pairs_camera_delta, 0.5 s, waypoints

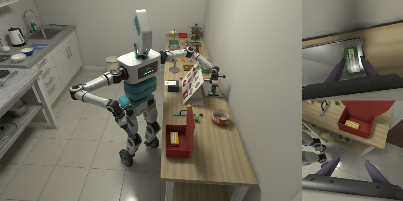R -122 208 1342, 42 68 60, 15 60 -79, 100. L 623 -75 1988, 11 80 60, -11 61 -79, 64. Base. Camera 1166, 0 -80 -61

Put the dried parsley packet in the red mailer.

R: position x=+0 y=-1 z=+0 | L: position x=-1 y=-1 z=+0 rotation rx=-0.4 ry=+0.1 rz=+0.3 grip=-4 | base forward=+0 left=+0 turn_left=+0.0
